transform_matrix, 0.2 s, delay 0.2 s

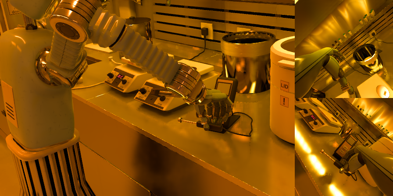R 335 -487 78, -2 -3 -100, 94 35 -3, 12, tips 16 75 126, 24 103 127, 7 103 127, -11 103 122, -28 102 106. L 586 -118 374, 0 0 -100, -100 0 0, 108, tips 16 -23 126, 25 -155 127, 6 -155 127, -11 -156 122, -28 -156 103. Camera -377 -1237 589, 52 77 -37, 80 -59 -11
right matrix: -0.349 0.937 -0.021 0.335 0.937 0.348 -0.029 -0.487 -0.020 -0.030 -0.999 0.078; gripper: 0.012; thumb: 0.016 0.075 0.126; index: 0.024 0.103 0.127; middle: 0.007 0.103 0.127; ring: -0.011 0.103 0.122; little: -0.028 0.102 0.106
left matrix: 0.000 -1.000 0.000 0.586 -1.000 0.000 0.001 -0.118 -0.001 0.000 -1.000 0.374; gripper: 0.108; thumb: 0.016 -0.023 0.126; index: 0.025 -0.155 0.127; middle: 0.006 -0.155 0.127; ring: -0.011 -0.156 0.122; little: -0.028 -0.156 0.103

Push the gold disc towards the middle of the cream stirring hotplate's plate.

right matrix: -0.423 0.903 -0.074 0.386 0.904 0.415 -0.105 -0.489 -0.065 -0.111 -0.992 0.155; gripper: 0.000; thumb: 0.018 0.094 0.117; index: 0.023 0.090 0.123; middle: 0.007 0.097 0.125; ring: -0.011 0.100 0.122
left matrix: 0.000 -1.000 -0.001 0.586 -1.000 0.000 0.000 -0.117 0.000 0.001 -1.000 0.373
